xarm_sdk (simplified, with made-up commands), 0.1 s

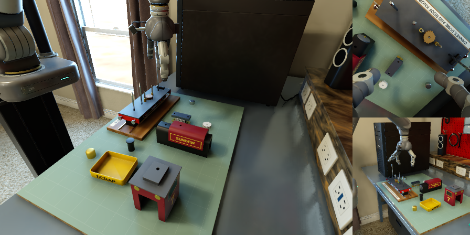R 529 273 224, 0 1 -100, -70 71 0, 90, tips 0 -64 176, 30 125 157, 0 49 178, -30 125 157. Base. Camera 938 -273 456, -44 71 -55, 84 54 2
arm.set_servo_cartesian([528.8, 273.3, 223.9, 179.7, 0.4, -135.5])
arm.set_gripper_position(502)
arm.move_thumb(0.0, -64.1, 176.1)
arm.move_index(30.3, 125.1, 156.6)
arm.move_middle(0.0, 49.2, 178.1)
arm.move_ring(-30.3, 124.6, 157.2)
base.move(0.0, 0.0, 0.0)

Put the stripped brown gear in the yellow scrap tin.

arm.set_servo_cartesian([488.0, 271.3, 210.8, 179.8, -0.1, -119.5])
arm.set_gripper_position(391)
arm.move_thumb(0.0, -54.1, 176.1)
arm.move_index(30.3, 124.8, 156.8)
arm.move_middle(0.0, 36.6, 163.8)
arm.move_ring(-30.3, 124.5, 157.3)
base.move(0.1, 0.0, 0.0)
